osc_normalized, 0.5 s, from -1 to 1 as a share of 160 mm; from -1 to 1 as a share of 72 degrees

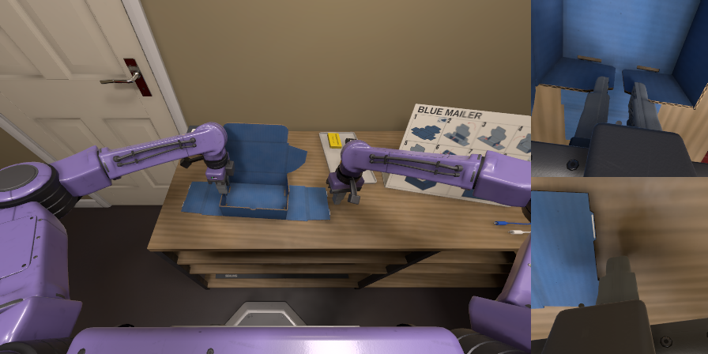R 487 -248 34, -3 -2 -100, 10 -99 1, 0. L 513 140 75, -1 0 -100, -100 7 1, 23. Base. Head 0 52. Camera 123 0 624, 62 0 -79, 0 -100 0

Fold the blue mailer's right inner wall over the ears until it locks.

[0.003, 0.019, -0.091, 0.000, 0.000, 0.000, 1.00, 0.000, 0.000, 0.000, 0.000, 0.000, 0.000, 0.50, 0.000, 0.000, 0.000, 0.000, 0.000]
